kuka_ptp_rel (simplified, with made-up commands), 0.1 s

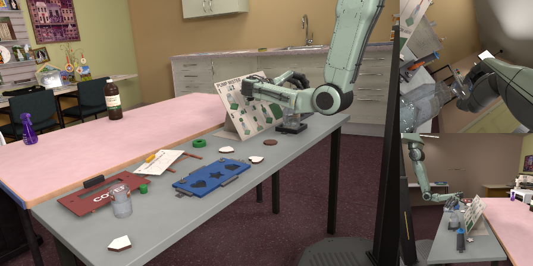R joints 46 6 93 -88 -107 57, 149 -419 172, -79 -12 -61, -43 -61 67, 46, tips 20 21 149, 28 85 150, 5 86 150, -16 81 145. Torso joints 617. Base. Camera 480 940 458, 9 -95 -31, -99 -6 -9

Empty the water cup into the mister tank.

PTP_REL {A1 -0.09, A2 0.51, A3 -0.98, A4 -0.48, A5 -0.13, A6 -1.47}
GRIP(31.2)
